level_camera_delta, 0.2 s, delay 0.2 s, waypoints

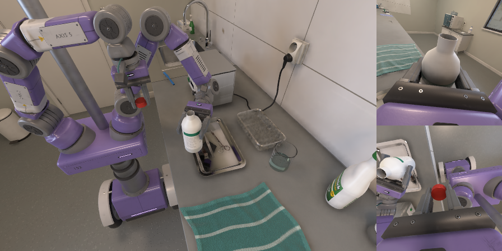R -179 321 449, 0 100 1, -96 0 -27, 34. L -30 438 414, -36 18 -92, -93 0 36, 71. Camera 598, -6 70 71, 100 8 0

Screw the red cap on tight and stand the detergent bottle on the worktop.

R504502500500499500466 L451524504501511500492
